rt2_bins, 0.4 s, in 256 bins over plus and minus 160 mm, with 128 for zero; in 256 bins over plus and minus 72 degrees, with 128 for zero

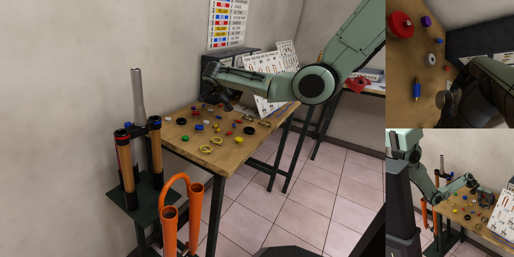R 513 -349 252, -49 -38 -78, 58 -81 3, 18, tips 23 30 129, 23 81 131, 8 54 76, -14 52 67. Base. Camera 300 551 622, 35 -80 -48, -91 -42 3

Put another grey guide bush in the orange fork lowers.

0 135 202 136 115 144 138 248 128 128 128 128 128 128 128 128 128 128 128 128 128 128 128
